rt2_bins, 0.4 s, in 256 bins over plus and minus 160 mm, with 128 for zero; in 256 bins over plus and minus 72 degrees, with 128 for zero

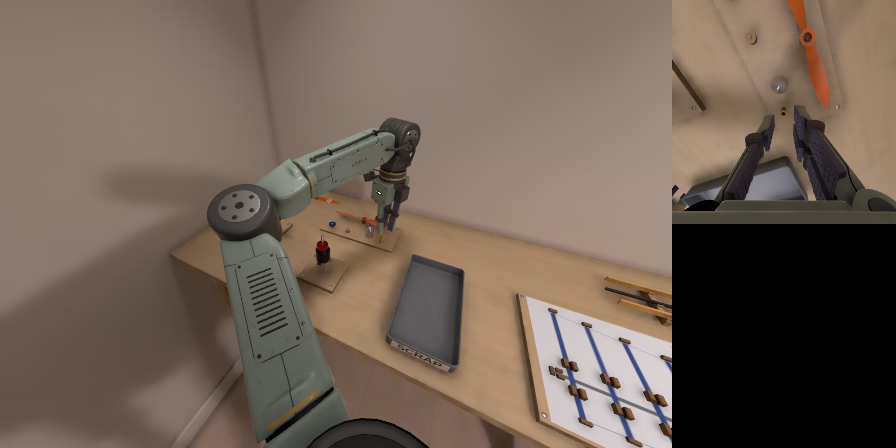R 761 58 71, -1 0 -100, 86 -52 -1, 24. Base. Head 18 37. Camera 238 28 462, 75 25 -61, 32 -95 0

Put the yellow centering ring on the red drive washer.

0 128 128 127 128 128 128 203 128 128 128 128 128
